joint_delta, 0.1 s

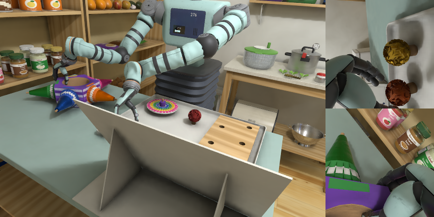R joints 37 15 11 77 18 -127 113, 532 -416 77, 0 0 -100, 13 -99 0, 34, tips 13 15 104, 18 63 105, 3 63 105. L joints 77 12 -89 56 51 -84 71, 617 55 61, 23 63 -74, -94 35 1, 45, tips 13 -10 104, 18 -68 105, 3 -69 105. Torso joints 332. Base. Camera 1159 483 470, -78 -43 -45, -50 86 6

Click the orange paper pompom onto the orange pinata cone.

R501500500499499500501485t502514498i499490498m501495499 L490485490470484521503492t500496500i500505500m500505500 B500500500
